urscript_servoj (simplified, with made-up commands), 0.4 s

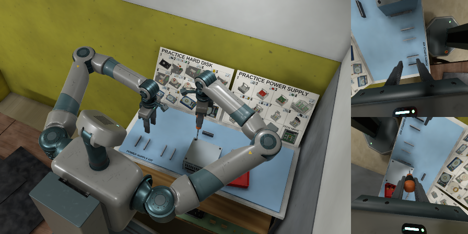R joints 102 35 -82 109 104 -100 -36, 548 -146 264, 0 0 -100, 93 38 0, 29. L joints 97 28 -91 123 97 -89 9, 470 72 160, 0 0 -100, -100 -8 0, 48. Torso joints 659. Base. Camera -365 -507 1496, 55 29 -78, 51 -86 4
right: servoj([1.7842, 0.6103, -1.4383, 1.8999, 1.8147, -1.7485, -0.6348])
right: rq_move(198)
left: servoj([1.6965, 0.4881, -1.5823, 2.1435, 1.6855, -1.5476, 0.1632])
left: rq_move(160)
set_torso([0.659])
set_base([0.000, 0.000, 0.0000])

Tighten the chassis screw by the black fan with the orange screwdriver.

right: servoj([1.7703, 0.5805, -1.4461, 1.8691, 1.7945, -1.7393, -0.6389])
right: rq_move(255)
set_base([0.000, 0.000, -0.0003])
